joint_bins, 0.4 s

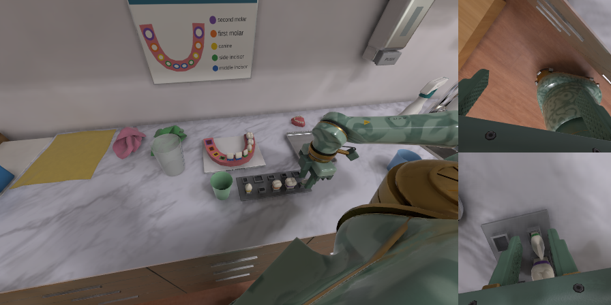R joints 89 109 -104 133 -128 83 -58, 263 -457 42, 0 0 -100, -87 50 0, 33. L joints 62 71 -62 122 109 -107 82, 406 336 56, 0 0 -100, 0 -100 0, 110. Torso joints 269. Base. Head -38 45. Camera 159 -50 506, 56 -43 -71, -61 -79 0

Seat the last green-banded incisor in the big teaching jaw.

128 128 128 128 127 128 129 46 128 128 128 128 128 128 128 255 128 128 128 128 128 128
